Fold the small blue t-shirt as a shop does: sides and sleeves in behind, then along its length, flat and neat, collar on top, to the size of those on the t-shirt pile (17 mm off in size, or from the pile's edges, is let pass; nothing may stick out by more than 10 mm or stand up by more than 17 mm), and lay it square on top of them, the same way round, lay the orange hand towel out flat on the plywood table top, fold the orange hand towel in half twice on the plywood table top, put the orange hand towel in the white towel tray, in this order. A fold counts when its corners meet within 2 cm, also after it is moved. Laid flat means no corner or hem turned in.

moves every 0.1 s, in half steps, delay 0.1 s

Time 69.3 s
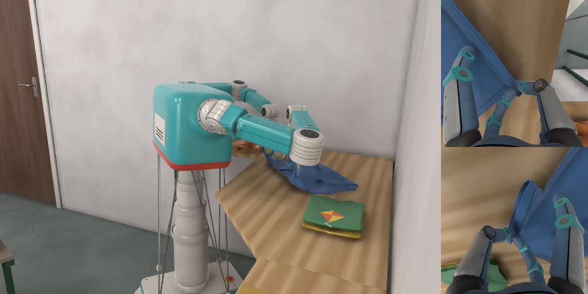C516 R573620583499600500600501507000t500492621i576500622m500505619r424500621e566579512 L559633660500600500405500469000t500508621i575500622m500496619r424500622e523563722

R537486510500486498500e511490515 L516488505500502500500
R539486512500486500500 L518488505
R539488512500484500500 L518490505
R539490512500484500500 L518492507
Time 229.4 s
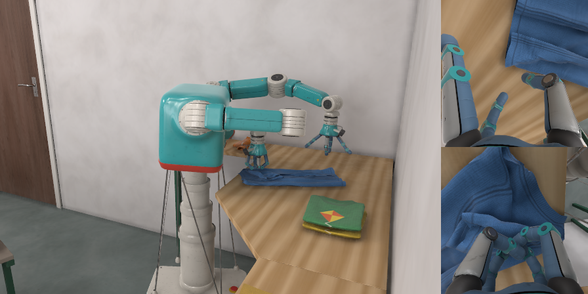C516 R539636615500600500489500599000t500509593i505500603m500508604r496500603e561568547 L619618628500600500452500412034t500524623i593500611m500476624r404500609e569552679

R498538500m500498414r498500413
R498518500i500500416m500496415r500500414
R498490500m500496412r497500413e500488502
R498464500m500505410r492500411
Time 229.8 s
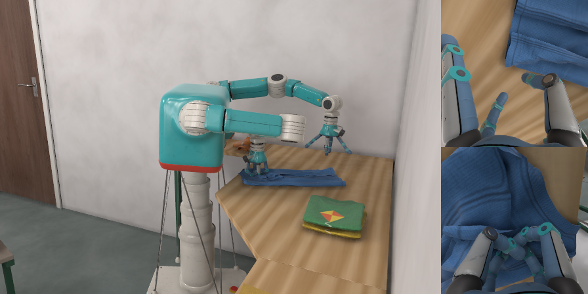C516 R539643615500600500489500599000t500509593i505500603m500508604r495500603e561572548 L619618628500600500452500412034t500524623i593500611m500476624r404500609e569551679

R500454500m500503411r489500410
R498462500i499500416m500499412r498500413
R512474501m500495414r502500413
R538488502m500497413r499500413
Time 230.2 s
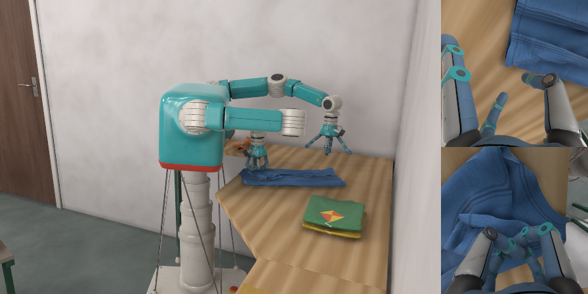C516 R540635615500600500489500599000t500509593i505500603m500508604r495500603e561567547 L619619628500600500452500412034t500524623i593500611m500476624r404500609e569551679

R556496503i500500416m500496415r501500414
R560498505m500498414r499500413
R546502505m500496415r500500414
R522512501i501500416m500494414r498500413
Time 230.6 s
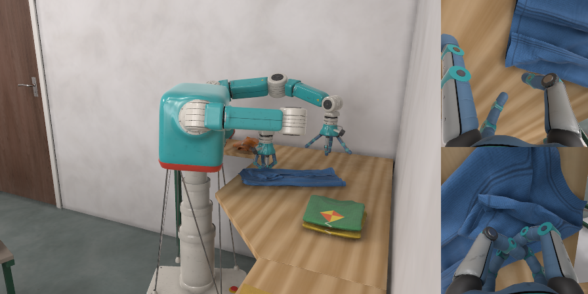C516 R550635615500600500489500599000t500509593i505500603m500508604r495500603e561566545 L619619628500600500452500412034t500524623i593500611m500476624r404500609e569551679

R502528500m500497413r500500414
R498544500m500496414r498500413
R498538500m500498414r499500414
R498518500m500496415r502500413
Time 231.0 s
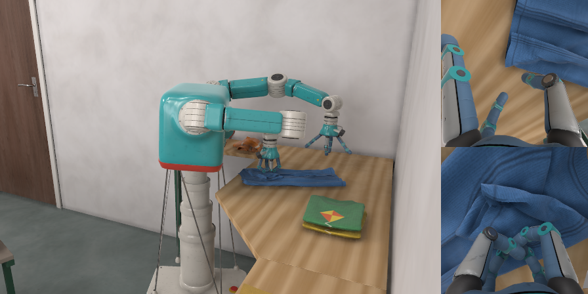C516 R553641616500600500489500599000t500509593i505500603m500508604r495500603e561570546 L619618628500600500452500412034t500524623i593500611m500476624r404500609e569551679

R498490500i506500414m500499413r499500413
R498466500i512500412m500504411r495500411
R498454500i514500413m500505410r495500412
R498460500i503500415m500498414r500500414
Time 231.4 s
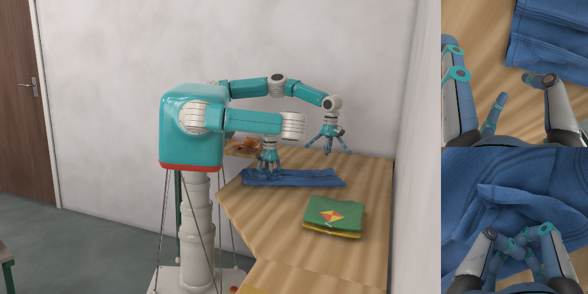C516 R553640616500600500489500599000t500508593i505500602m500508604r495500603e561570546 L619619628500600500452500412034t500524623i593500611m500476624r404500609e569551679

R507474488t500490522i499500417m500495414r498500414
R526486469i498500417m500497414r501500415
R539496456t500490522m500495415r498500414
R543498450t500490521i498500418m500498414r500500415
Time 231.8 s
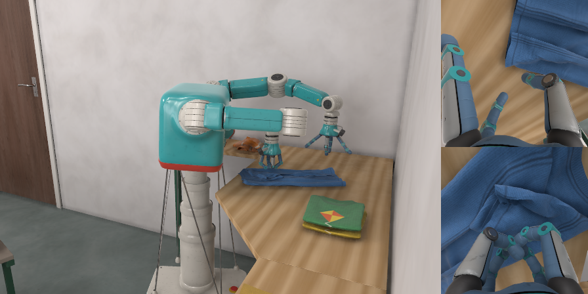C516 R556635612500600500489500599000t500507592i505500602m500508604r495500603e560566539 L619618628500600500452500412034t500524623i593500611m500476624r404500609e569551679

R532504460m500496415r502500414
R513512481m500495415r499500413
R500528496i499500418m500498414r500500414e500510502
R498542502m500496415r498500414
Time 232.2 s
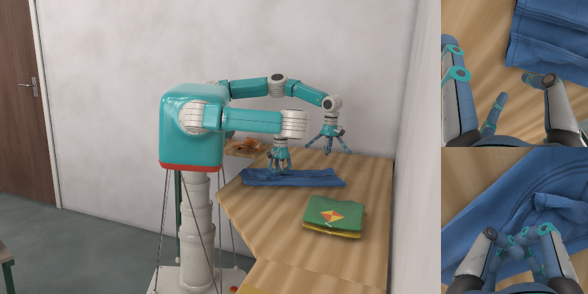C516 R562637605500600500489500599000t500507592i505500602m500508604r495500603e560567535 L619619628500600500452500412034t500524623i593500611m500476624r404500609e569551679

R498538502m500498414r500500415
Rt500490521i498500418m500497414r498500414
R498502500i503500415m500497413r500500415
Rt500490522i510500413m500508410r495500409
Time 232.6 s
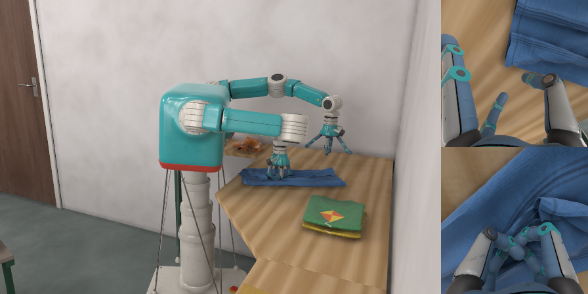C516 R562643605500600500489500599000t500507592i505500602m500508604r495500603e560570535 L619618628500600500452500412034t500524623i593500611m500476624r404500609e569551679

Rt500490521i514500414m500511410r484500409
Rt500490522i515500415m500510410r485500411
Rm500514413r481500414
Rm500513413r483500414
R498494498m500515414r481500414
R498482498m500514413r483500414
R500466498m500513413r486500413
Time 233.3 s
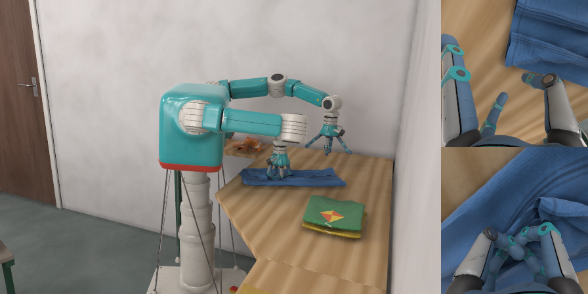C516 R562643605500600500489500599000t500507592i505500602m500508604r495500603e560570535 L619618628500600500452500412034t500524623i593500611m500476624r404500609e569551679

R500452496i507500415m500505412r497500414
R503446490i500500416m500497414r502500413
R509446482i498500417m500493414r499500413
R520450471i497500417m500497414r501500415
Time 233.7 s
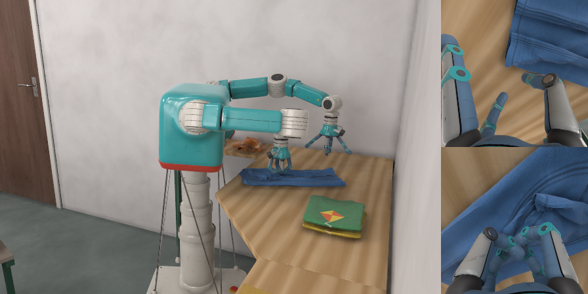C516 R563634604500600500489500599000t500507592i505500602m500508604r495500603e560565533 L619618628500600500452500412034t500524623i593500611m500476624r404500609e569551679

R531452456i498500418m500495415r499500414
R542454438t500490521m500497414r500500415
R552458425r498500414
R552464427m500495415r500500415
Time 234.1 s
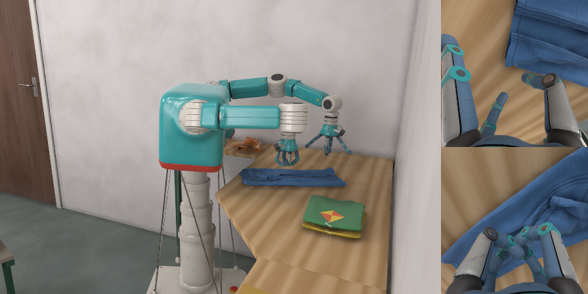C516 R571623592500600500489500599000t500507592i505500602m500508604r495500603e556557520 L619618628500600500452500412034t500524623i593500611m500476624r404500609e569551679

R544472438m500498414r498500414
R526482459i499500418m500496415r500500415
R511492481i499500419m500494414r502500414
Rm500498414r498500414
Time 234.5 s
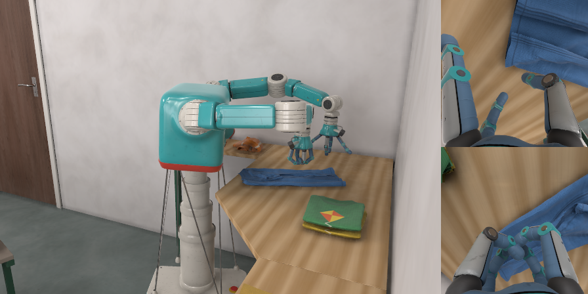C516 R579618582500600500489500599000t500507592i505500602m500508604r495500603e553555514 L619618628500600500452500412034t500524623i593500611m500476624r404500609e569551679

Rm500497415r500500415
Ri500500419m500499414r497500414
Rm500498414r499500415
Rt500490520m500497415r497500414
R498496502m500499414r499500415
Ri500500420m500498415r501500414
Ri501500420m500496414r497500414
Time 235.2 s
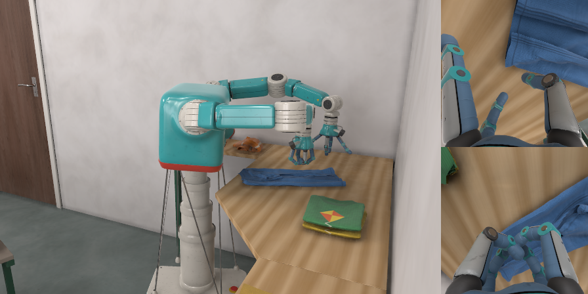C516 R579618581500600500489500599000t500507592i505500602m500508604r495500602e553555514 L619618628500600500452500412034t500524623i593500611m500476624r404500609e569551679

Rm500500414r498500415
Rt500490519m500498415r496500414
Rt500492517i498500420m500493416r502500414
Rt500485522i485500431m500483428r515500425
Rt500462532i473500466m500470457r529500459
Rt500436533i491500508m500484501r515500501
Rt500428530i537500529m500529524r471500525
Rt500429523i587500504m500566515r418500508
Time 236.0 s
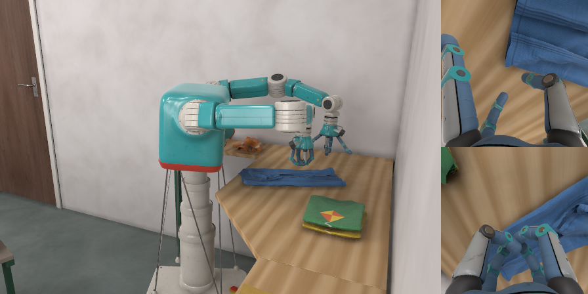C516 R579618581500600500489500599017t500478618i509500618m500508616r493500616e553555514 L619618628500600500452500412034t500524623i593500611m500476624r404500609e569551679

Rt500451503m500564509r413500495
Rt500481497i557500482m500547495
Rt500492499i522500488m500519494r474500486
Ri510500492m500507497r491500493
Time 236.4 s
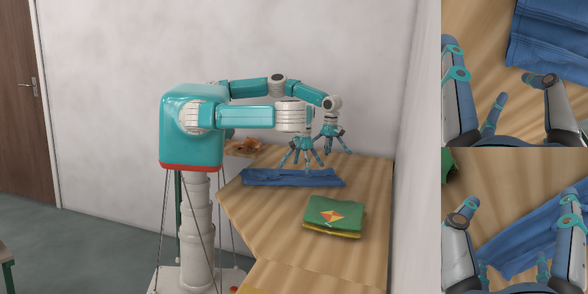C516 R579618581500600500489500599126t500428622i590500614m500573624r410500614e553555514 L619618628500600500452500412034t500524623i593500611m500476624r404500609e569551679

Ri507500494
Rt500500501i504500497r495500496
Ri506500495m500499500
R502498496500496500500t500502501i503500497m500497500 L498498500500504500500
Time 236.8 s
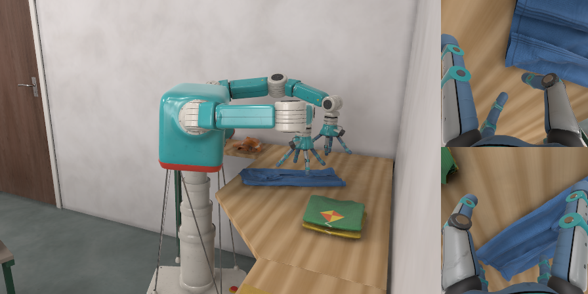C516 R579618581500600500489500599126t500427622i594500611m500575623r408500613e553555514 L619618628500600500452500412034t500524623i593500611m500476624r404500609e569551679

R509498486500488500500r496500497 L498498502500512500500
R517498477500480500500t500506500m500495499 L500498502500522500500
R526498469500472500500t500505500 L500496502500530500500
R530498466500468500500t500505500m500496499e493494488 L498498502500534500500
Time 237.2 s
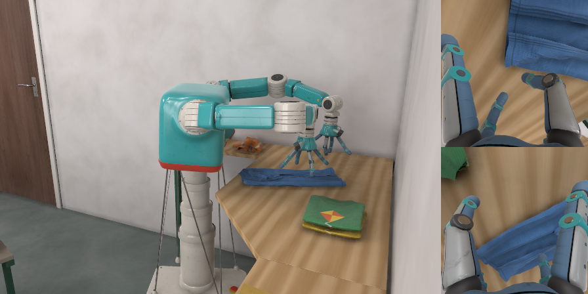C516 R582619578500600500478500598125t500431623i594500611m500569624r405500610e552556513 L620619629500600500442500418034t500524623i593500611m500476624r404500609e569552679

R532496468500466500500t500504500m500496499e493496488 L498498502500536500500
R530496474500468500500t500503500m500495500 L500498502500534500500
R529500476498468500500t500503500m500494500 L500500502500534500500
R531498480498470500500t500509500m500494500 L500498500500532500500
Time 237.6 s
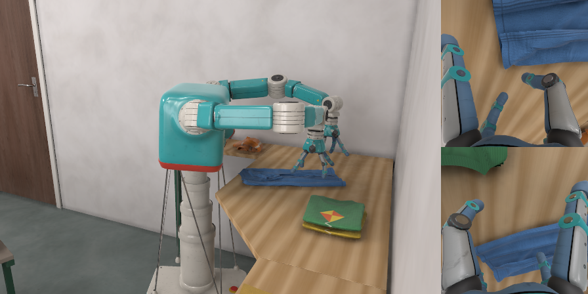C516 R590619571500600500452500588113t500437623i593500611m500563623r405500610e551556510 L620619629500600500421500439034t500524623i593500611m500476624r404500609e569553679

R529498484500470500500t500506500m500494500 L498498502500530500500
R529500488500472500500t500509500m500494500 L500500502500530500500
R529500490500472500500t500506500m500494500 L500500502500528500500
R529500492500474500500t500507500m500494500 L498500500498528500500
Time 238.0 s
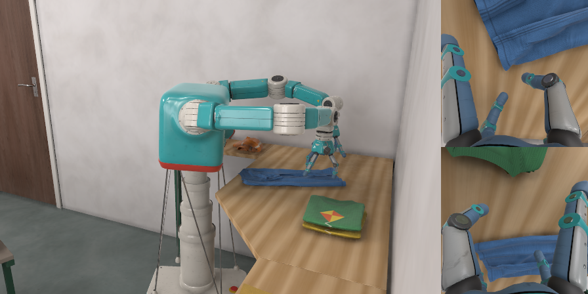C516 R597619568500600500434500575096t500446623i593500611m500556623r405500610e552557512 L620619629500600500409500458034t500524623i593500611m500476624r404500609e569554679

R526500493500474498500t500506500m500494500 L498500500500526500500
R526500497500476498500t500506500m500494500 L500502502500524500500
R528500500500476500500t500506500m500494500 L500502502500524500500
R528502502500476500500t500506500m500494500 L498502502500524500500
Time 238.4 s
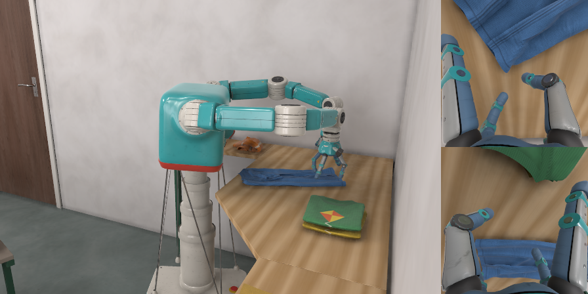C516 R603620567500600500423500564084t500453623i593500611m500550623r405500610e553558513 L620620629500600500403500474034t500524623i593500611m500476624r404500609e569554680

R528502504500478500500t500506500m500495500 L498502500500522500500
R528502504500480500500m500489500 L498502500500520500500
R528500506500480500500t500504500m500495500 L498504500500518498500
R528500508500480500500t500505500m500489500 L498504500500518498500
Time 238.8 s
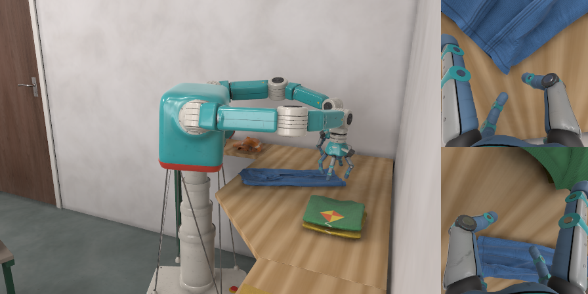C516 R610621568500600500412500548068t500459623i593500611m500541623r405500610e556561520 L620622629500600500400500492034t500524623i593500611m500476624r404500609e569556680

R526502509500482498500t500505500m500495500 L498502500500518500500
R527504512500482498500t500508500m500492500 L500504500500516500500
R528504510500484500500t500508499i502500498m500490498r499500499 L498504500500514500500
R527502512500484500500t500502500i503500497m500497500 L498504500500514500500
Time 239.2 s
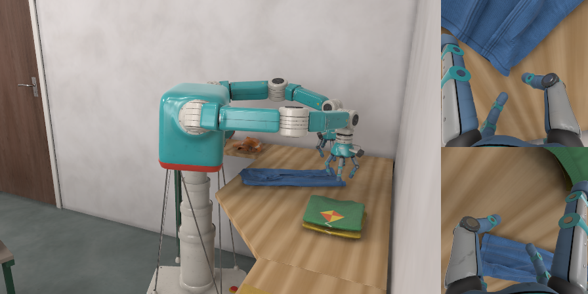C516 R616622570500600500407500536052t500468623i593500611m500532623r405500610e558562527 L620623629500600500400500504034t500524623i593500611m500476624r404500609e569557680

R527502514500486500500t500505500m500496500 L498506500500514500500
R525508523500486500500m500497501r498500498 L500508496500512500500
R522514537500488498500i503500497 L503512490500510500500
R517520553500488498500t500504500m500496500 L505518482500510500500
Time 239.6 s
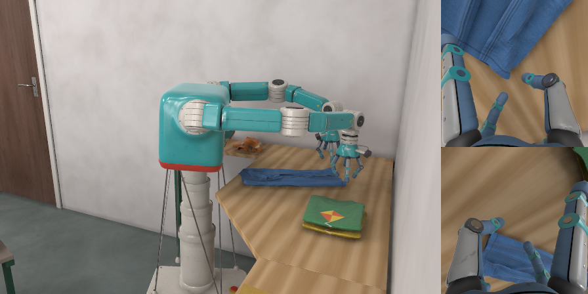C516 R621624574499600500404499527044t500472623i593500611m500529623r406500610e560564534 L621625629500600500401500512034t500524623i593500611m500476624r404500609e569558679

R514524567500488498500t500504499m500495499 L505522478500508500500
R512524567500490500500t500510497i501500499m500486495r501500500 L505520478500506500500
R509518555498494500500t500502499i503500497m500496499r498500498 L505516482500504500500
R504510532t500507497i502500498m500489496r499500499 L503508488
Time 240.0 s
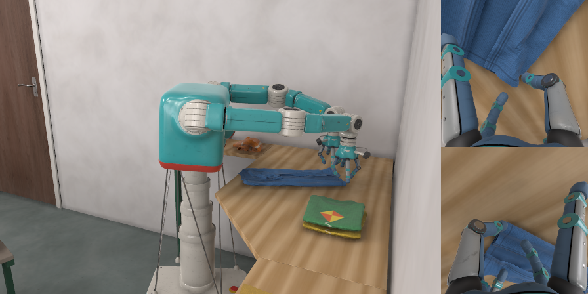C516 R625630587499600500402499520028t500479621i592500612m500520621r407500612e561568551 L622630624500600500402500518034t500524623i593500611m500476624r404500609e568563672

R499502514t500496502i504500496m500505503r498500498 L500502496500502498500
R498498502t500497502r498500498 L498498500
Rm500507503
Rr495500496
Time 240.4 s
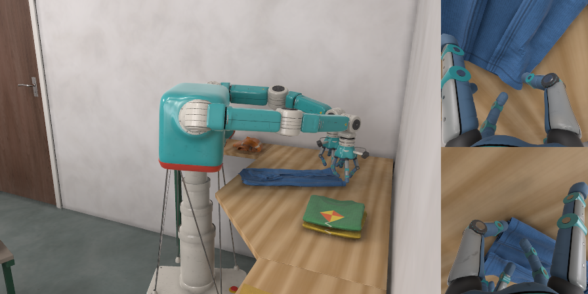C516 R625631590500600500402500519033t500477623i592500612m500523623r409500613e560569559 L622631623500600500402500519034t500524623i593500611m500476624r404500609e568564670

hold
hold
L500494500
hold
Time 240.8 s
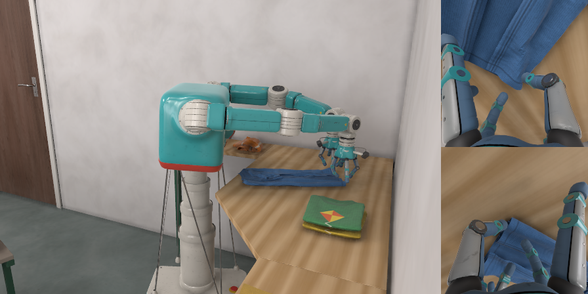C516 R625631590500600500402500519034t500476623i592500612m500524623r405500610e560570559 L622631623500600500402500519034t500524623i593500611m500476624r404500609e568564670

hold
hold
R498510500 L498510500
R498522502 L500522502
R498528504 L500528502
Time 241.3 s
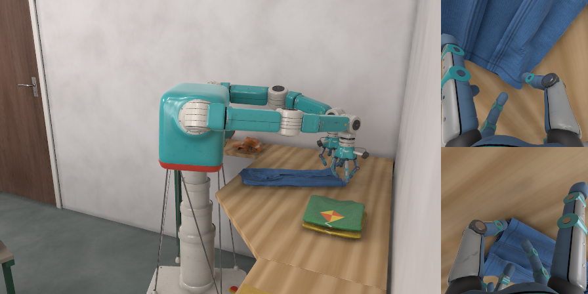C516 R625632590500600500402500519034t500476623i592500612m500524623r404500609e560570559 L623632623500600500402500519034t500524623i593500611m500476624r404500609e568564669

R500524502 L500528502
R498524502 L500526502
R498524502 L500524502
R498516502 L498514500
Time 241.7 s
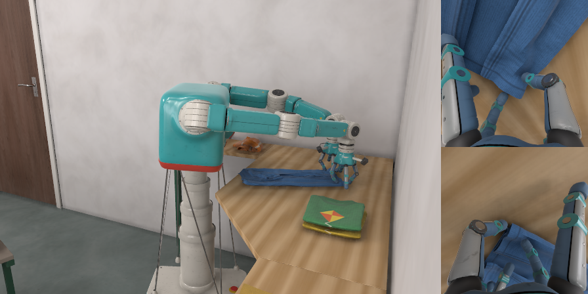C516 R625639590500600500402500519034t500476623i592500612m500524623r404500609e558574565 L623639624500600500402500519034t500523623i593500611m500476624r404500609e567570667

Rm500501501 Lt500501500
hold
Rm500503502 Lt500502501
L502506500500500502500t500502501
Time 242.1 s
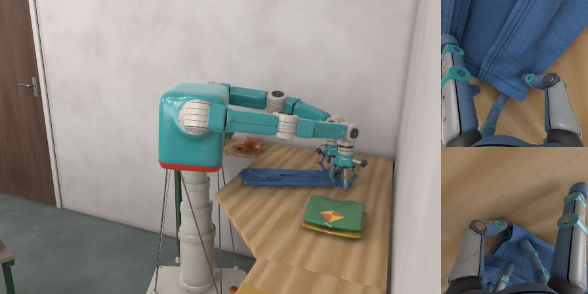C516 R625639590500600500402500519033t500476623i592500612m500522622r404500609e558575566 L623639624500600500402500519033t500523622i593500611m500476624r404500609e567570667

R502504500502500500500e495504524 L504506500502500506500t500503501
R500504500t500502500m500500502e490508541 L500506500502500508500t500499501m500502500
R498506502500500500500t500504498i504500497m500496499e500504500 L496506502502500506500t500497500i502500498m500507498r501500501
R496504502t500503500i504500496m500500501e515500447 L492506502t500492497i501500500m500514494r504500503
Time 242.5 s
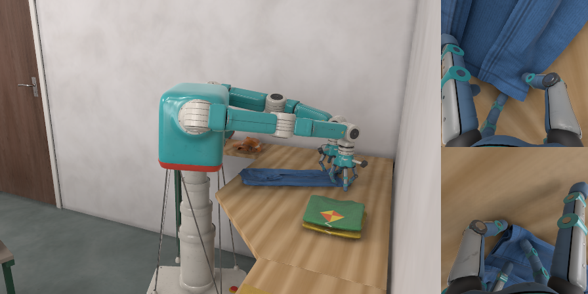C516 R625640591499600500402499519031t500477623i592500612m500522622r404500609e557575570 L623639624496600501402496519033t500523623i593500611m500476623r404500609e565572661

R494506500t500503499m500497499e513500443 L494506502t500484492i498500501m500525487r505500504
R496504500t500512495i500500499m500484494r502500501 L494504502t500479487i496500503m500531479r505500504
R494502500t500521488i495500504m500472484r504500504 L494502502t500481489i495500504m500525482r505500504
R494502500t500522486m500471480r506500505 L494498502t500486492i495500504m500518487r505500504
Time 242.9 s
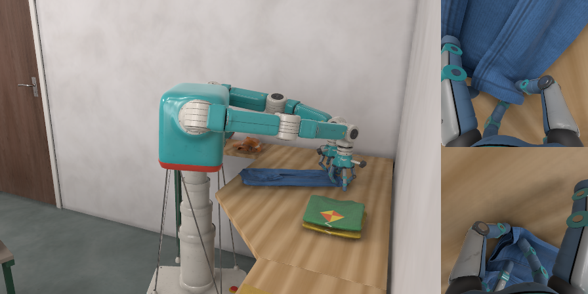C516 R624640591499600500402499519005t500490618i594500610m500508616r407500611e559574561 L622641624495600501402495519001t500510617i590500614m500496614r409500613e566572664

R494498500t500516490i495500504m500479485r506500505 L494496502i494500504r506500504
R492498502i495500504m500481487r505500504 L492498502t500485491m500520486r506500504
R492498500i494500504r505500503 L492498502t500482489i495500503m500522484r506500504
R492498500t500516490i494500504m500480486 L492498502t500481489i495500503m500523484r506500503
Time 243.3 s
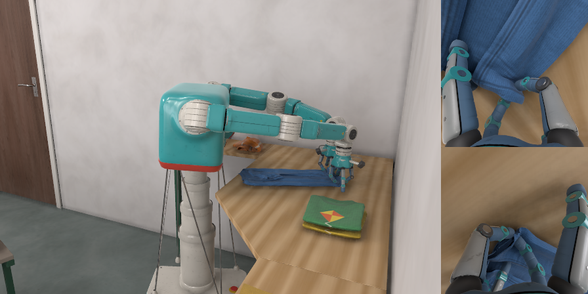C516 R622640591499600500402499519001t500491618i588500615m500505616r413500616e560574557 L621640624495600501402495519000t500510619i584500618m500496616r416500618e567571667

R492498502t500518489i494500504m500479485r502500501 L492500502t500480488i495500503m500524483r505500503
R494498502t500520488i494500503m500478484r505500503 L492502502t500480487m500525481r504500502
Rt500520487i494500503m500477483r506500503 L494502502m500525481r504500502
Rt500521486i494500503m500476482 Lt500482488m500523483r503500501
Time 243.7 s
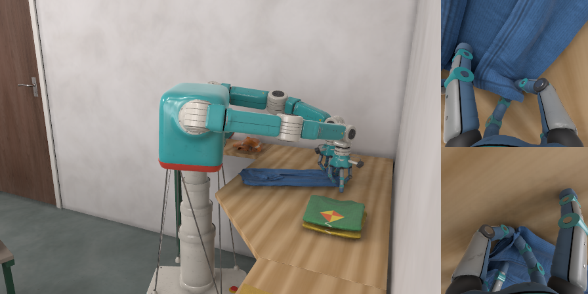C516 R621640591499600500402499519001t500491620i581500619m500505617r417500618e560574555 L620640624495600501402495519000t500509621i580500620m500495618r421500620e567570668

Ri495500502r504500502 Lt500483489m500522484
Rt500521485i496500502m500475480r504500502 Lt500481487i499500500m500525481r502500501
R496502500t500521484m500474479 Lt500480484m500527477
Rr503500501 Lt500479484i499500500m500528476
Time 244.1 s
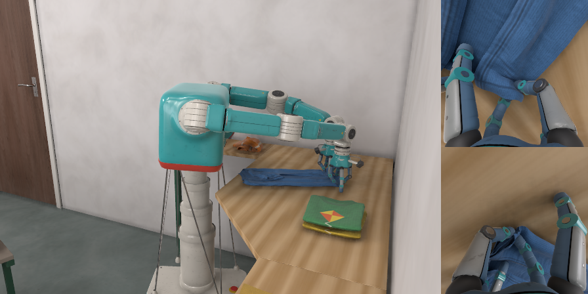C516 R621640591499600500402499519000t500492621i576500622m500505618r423500621e560574555 L620640625495600501402495519000t500508621i578500621m500495619r424500622e567570669

Li497500501
hold
Rt500522484
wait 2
R494492502m500474478 L492494500
R488482501 L488482501
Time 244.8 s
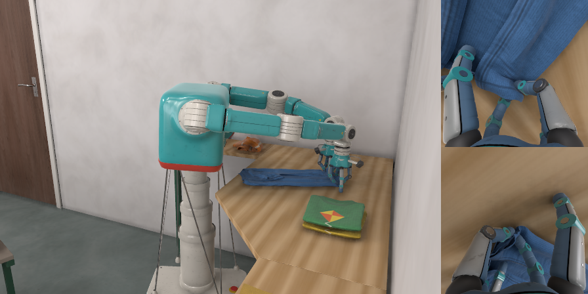C516 R621640591499600500402499519000t500491621i575500622m500505619r425500622e560574555 L619640624495600501402495519000t500508621i576500621m500495619r424500622e567570669

R482466501500502500500 L482466501500502500500
R474454501 L476454501498504500500
R464450502500504500500 L468448500
R458450504e501464454 L464448500500504500500
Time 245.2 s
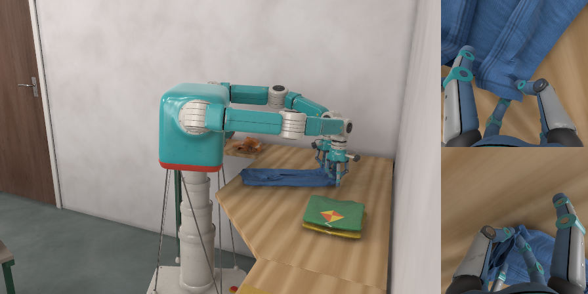C516 R616632591499600500402499521000t500492621i575500622m500505619r425500622e561568545 L614631625495600500402495521000t500508621i576500622m500495619r424500622e569562677

R450448503502504502500e499460454 L456446501
R442448503502504502500e497466454 L448446503500504502500
R436452502500504502500 L442448503500504502500
R432458504500504502500 L438454502502504504500
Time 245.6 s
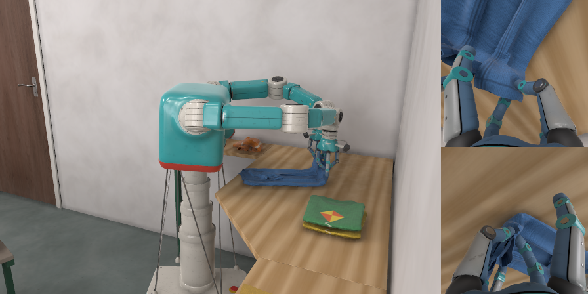C516 R604621592498600501403498523000t500492621i575500622m500505619r425500622e560561535 L604621625495600501403494524000t500508621i576500622m500495619r424500622e569553685

R430464504502506504500 L438460502502506504500e495462524
R428470504502506504500 L436468502500506504500
R424476506502506504500 L432472502500506504500
R419480507502506506500 L428476504502506506500
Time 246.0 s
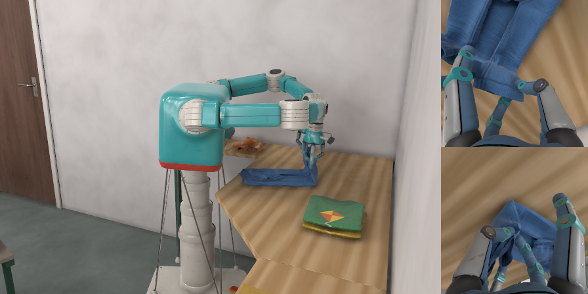C516 R590616593497600502404496527000t500492621i575500622m500505619r425500622e558557529 L592614626492600502404492527000t500508621i576500622m500495619r424500622e568546690

R420484505502506506500e491486475 L428480504502508506500
R420490503502508506500 L428488502502508506500
R420500505502508506500 L428496502502506506500
R420508505504506506500 L428504502502506504500e496488504
